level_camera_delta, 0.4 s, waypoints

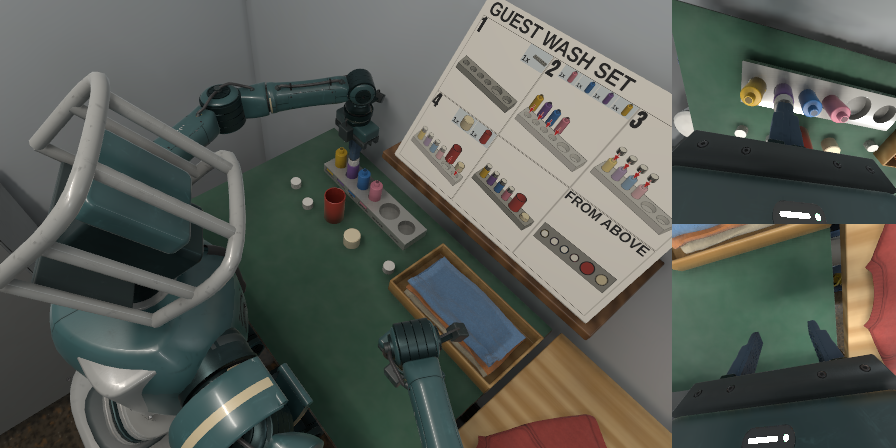R 160 817 260, 13 99 11, 61 0 -79, 64. L 78 834 825, 1 100 0, 61 0 -79, 0. Base. Camera 939, 3 81 59, 100 -4 0

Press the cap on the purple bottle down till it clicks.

R501499501500500500500 L500492500500501500520 B500500500
